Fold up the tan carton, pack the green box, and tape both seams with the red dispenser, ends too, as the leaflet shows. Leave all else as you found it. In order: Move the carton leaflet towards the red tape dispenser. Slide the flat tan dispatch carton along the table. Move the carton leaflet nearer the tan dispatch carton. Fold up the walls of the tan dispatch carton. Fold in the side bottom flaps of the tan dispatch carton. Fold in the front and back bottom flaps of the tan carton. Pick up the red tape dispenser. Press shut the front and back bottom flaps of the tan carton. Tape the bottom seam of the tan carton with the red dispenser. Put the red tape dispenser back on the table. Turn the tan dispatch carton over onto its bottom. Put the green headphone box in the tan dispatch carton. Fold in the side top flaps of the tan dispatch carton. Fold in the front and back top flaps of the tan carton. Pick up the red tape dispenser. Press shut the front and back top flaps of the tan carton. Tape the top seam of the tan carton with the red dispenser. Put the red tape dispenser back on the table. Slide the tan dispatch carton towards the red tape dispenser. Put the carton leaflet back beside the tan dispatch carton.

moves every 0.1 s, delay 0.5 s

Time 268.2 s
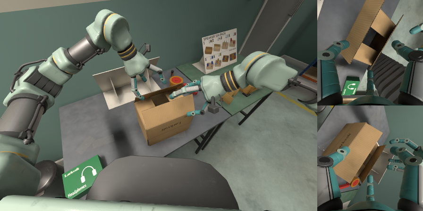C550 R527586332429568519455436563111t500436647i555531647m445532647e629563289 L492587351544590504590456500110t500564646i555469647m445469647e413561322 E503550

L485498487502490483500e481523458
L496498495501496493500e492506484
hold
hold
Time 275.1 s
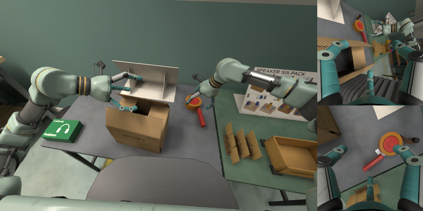C550 R558627369478596520592514537118t500433647i558533647m442534647e617563302 L478584339582547534544412518111t500564646i555469647m445468647e385597284 E503550

hold
R501499498
hold
R500499499500500500500
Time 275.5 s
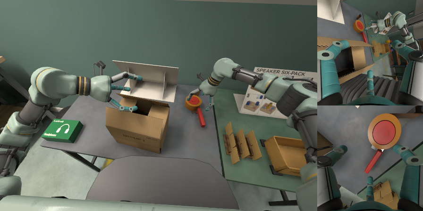C550 R565637377482598506598518495118t500433647i558533647m442534647e606565309 L478584339582547534544412518111t500564646i555469647m445468647e385596284 E503550

hold
Rt500519501i505504500m495502500
Rt500523502i510506498m486508496
Rt500523501i510506498m485509495
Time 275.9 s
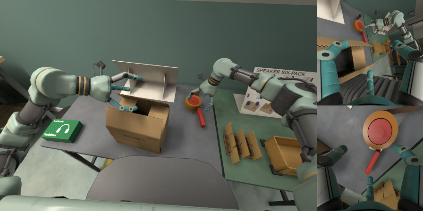C550 R566639378483598505598518490118t500433647i558533647m442534647e604566311 L478584339582547534544412518111t500564646i555469647m445468647e385596284 E503550

Rt500517499i509505498m485509494
Rt500511498i507504498m489506495
Rt500507498i507504498m492505496
Ri507504497m493504497
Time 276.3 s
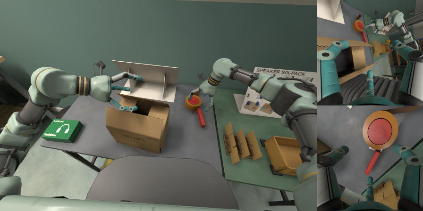C550 R566639378483598504598518489115t500442648i561535647m440535647e603566311 L478584339582547534544412518111t500564646i555469647m445468647e385596284 E503550

Ri506504498m495503498
Rt500501499i505503498m495502498
Rt500501499i505503498m495503498
Rt500501499m495503497
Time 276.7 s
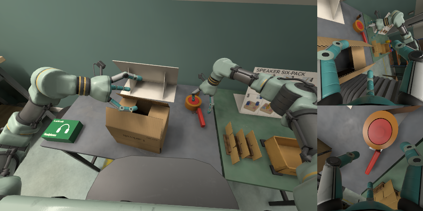C550 R566639378483598505598518490122t500464647i571541645m423545641e603566311 L478584339582547534544412518111t500564646i555469647m445468647e385597284 E503550

Rt500501499m495503497
Rt500501499m496502497
Rt500501499
Rt500501499
hold
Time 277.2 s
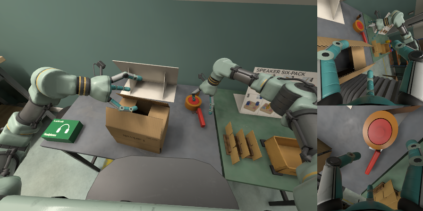C550 R566639378483598504598518490135t500467645i581547641m413550636e603566311 L478584339582547534544412518111t500564646i555469647m445468647e385596284 E503550

R501499499t500501500
R501499500
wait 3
R503520496
R505540495500499500500
R505554495
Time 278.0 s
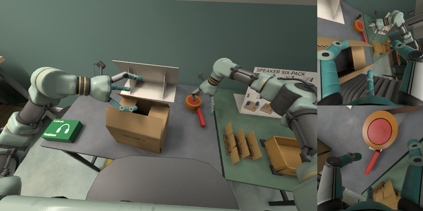C550 R566639378483598504598518489137t500469644i582547641m410552634e603566311 L478584339582547534544412518111t500564646i555469647m445468647e385596284 E503550

R503551497
R501543498
R499535498
R494521499
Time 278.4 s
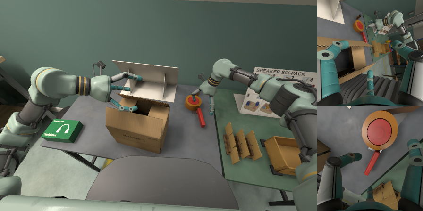C550 R566642378483598504598518490137t500469644i582547641m410552634e603567311 L478584339582547534544412518111t500564646i555469647m445468647e385597284 E503550

R490509498
R490500499
hold
Ri499499501
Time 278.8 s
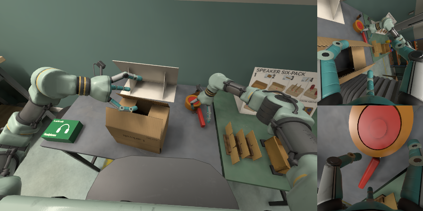C550 R567660377482598504598518490137t500469644i581547641m410552634e598578310 L478584339582547534544412518111t500564646i555469647m445468647e385596284 E503550

Ri498498501
Ri498497501
Rt500512499i500498500
Rt500510502i502500499
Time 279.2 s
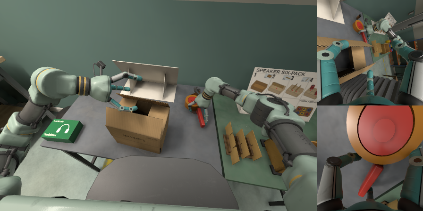C550 R564664377483598504598518490137t500469644i582548641m410552634e595581311 L478584339582547534544412518111t500564646i555469647m445468647e385596284 E503550

Rt500517496i502501499
Rt500522488i501501500
Rt500522487
Rt500520486i499499501
Rt500516488i498498502
Rt500515487i497497502
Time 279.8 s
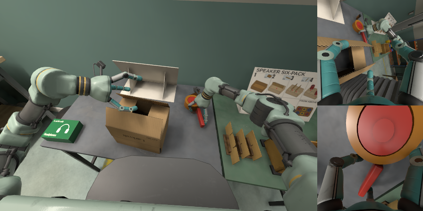C550 R564664377483598504598518490131t500477644i581546641m410552634e595581311 L478584339582547534544412518111t500564646i555469647m445468647e385596284 E503550

Rt500515484i496496503
Rt500514484i497495502m500497502
Ri498492503m501493504
Ri498489503m502489506
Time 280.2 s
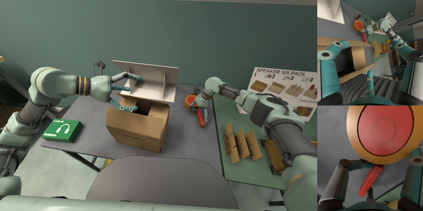C550 R564664377483598504598518490118t500501632i582548640m410552634e595581311 L478584339582547534544412518111t500564646i555469647m445468647e385597284 E503550

Ri498486504m504485508
Ri498485504m505484508
R500498498
R500493499
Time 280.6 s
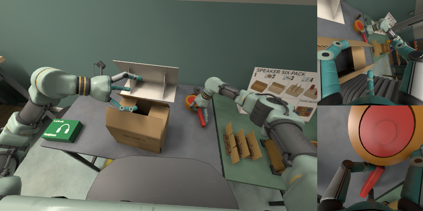C550 R564664377483598504598518491124t500507629i581550640m408556631e595582311 L478584339582547534544412518111t500564646i555469647m445468647e385596284 E503550

R500485499
R500472499
R500460499
R500451498
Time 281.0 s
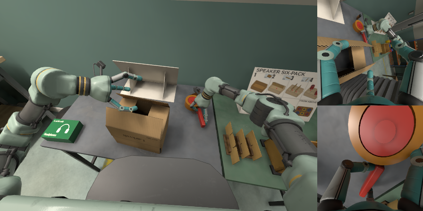C550 R564664377483598504598518490120t500505630i580546641m409552633e595581311 L478584339582547534544412518111t500564646i555469647m445468647e385596284 E503550

R500447498
R502443496504500503500
R504439494508500506500
R507436492510500508500
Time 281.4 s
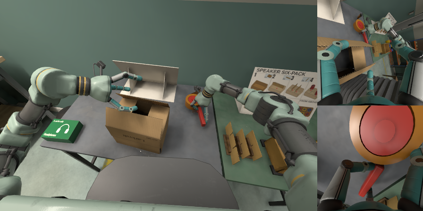C551 R564659377483598504598517490118t500505631i581546641m409550634e596579311 L478584339582547534544412518111t500564646i555469647m445468647e385596284 E503550

R507433491511500509500
R507433491511500510500
R506434491512500510500e530476478
R506435491512500510500e528478476
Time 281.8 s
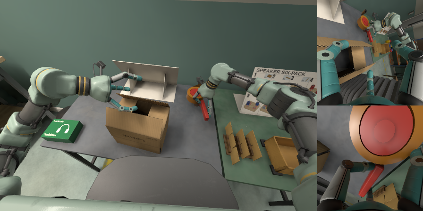C550 R564641376481598506598519490118t500504631i581546641m409550634e603570310 L478584339582547534543412518111t500564646i555469647m445468647e385596284 E503550

R506434491512500510500e525478477
R507434491512499510500
R507438491511499509500
R504456493508500507500
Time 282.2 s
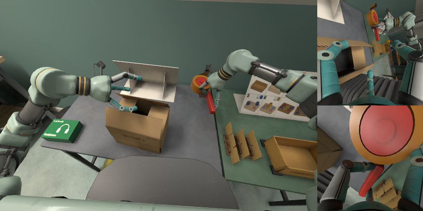C550 R566619374471594518595530493118t500504631i581546641m409550634e616561303 L478584339582547534544412518111t500564646i555469647m445468647e385596284 E503550

R502475496
hold
hold
hold
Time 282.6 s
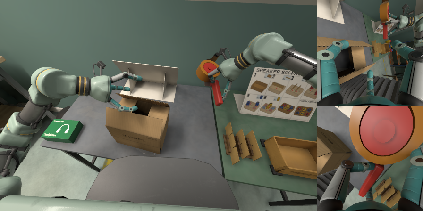C550 R568597372461587530591542499118t500504631i581546641m409550634e626553294 L478584339582547534544412518111t500564646i555469647m445468647e385596284 E503550

hold
hold
R499497498
hold
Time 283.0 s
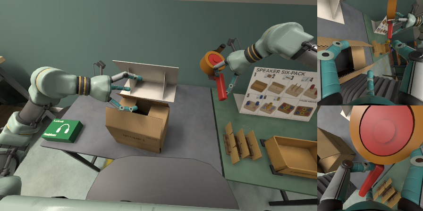C550 R569588371456583534589546500118t500505631i581546641m409550634e629550290 L478584339582547534544412518111t500564646i555469647m445468647e385596284 E503550

hold
B499502498
B498507494
B495516486
R497496497502500499500 B492525478
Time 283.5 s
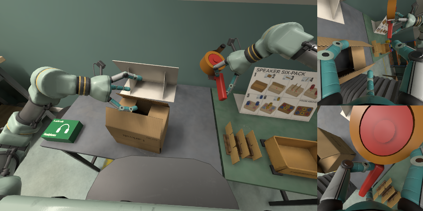C550 R569588371456583534589546500118t500505631i581546641m409550634e629550290 L478584339582547534544412518111t500564646i555469647m445468647e385596284 E503550

R495496497 B490534471
B488541465
B486549458
B484555452
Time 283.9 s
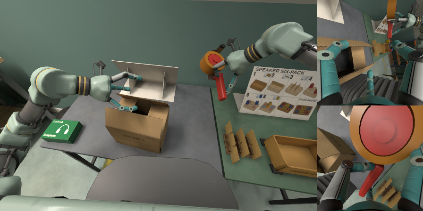C550 R568589371456583534589546500118t500505631i581546641m409550634e629550290 L478584339581547534544412518111t500564646i555469647m445468647e384596283 E503550

B483560447
B482565444
B482569441
B481571439
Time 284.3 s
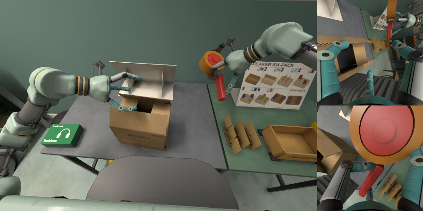C550 R568588371457583535589546501118t500505631i581546641m409550634e630550293 L477584339581547534544412518111t500564646i555469647m445468647e385596282 E503550

B481572438
B480572438
B481571438
B481569440
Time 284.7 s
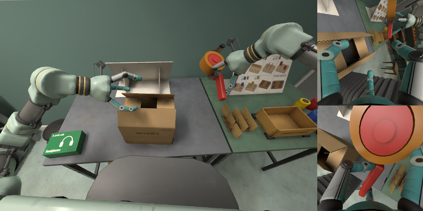C550 R568589371457583535589546501119t500505631i581546641m409550634e631550294 L478584339581547534544412518111t500564646i555469647m445468647e386596283 E503550

B482566443
B483561447
B485556452
B486550457
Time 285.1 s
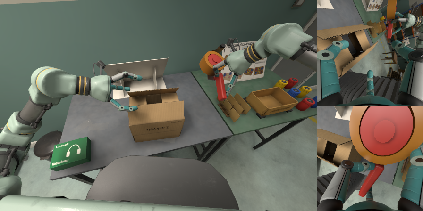C550 R569589371457583535589546501119t500505631i581546641m409550634e632550294 L478584340582547534544412518111t500564646i555469647m445468647e387596283 E503550

B488543463
B490534469
B492526477
B494518484
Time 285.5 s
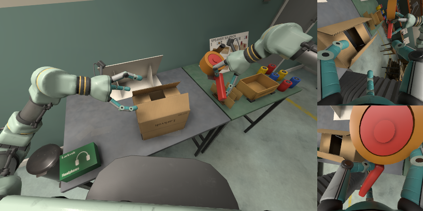C550 R569588371457583535589546501119t500505631i581546641m409550634e632550294 L478584340582547534543412518111t500564646i555469647m445468647e387596284 E503550

B497509492
hold
hold
hold
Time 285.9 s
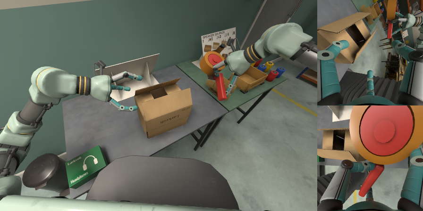C550 R569588371457583535589545501118t500505631i581546641m409550634e631550292 L479584340582547534543412518111t500564646i555469647m445468647e387596284 E503550

hold
hold
hold
hold
